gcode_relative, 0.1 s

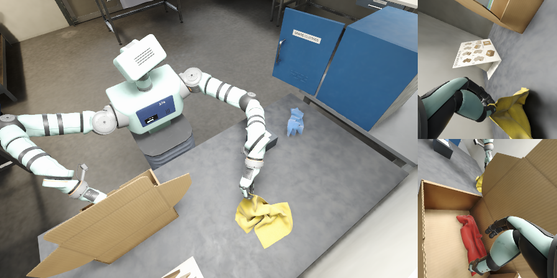R 408 -352 172, 0 0 -100, 83 55 0, 59, tips 13 3 105, 18 75 105, 3 75 105. L 677 118 161, 41 4 -91, -29 95 -8, 0, tips 13 -35 103, 17 -45 105, 4 -46 104. Base. Camera 884 -138 925, -54 28 -79, 54 84 -7

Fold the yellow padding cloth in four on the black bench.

T1 G91 G1 X0.0 Y0.0 Z0.0 A0.0 B0.0 C0.0 S59.6
T2 G91 G1 X-5.1 Y2.1 Z14.2 A-1.2 B0.1 C1.5 S0.0
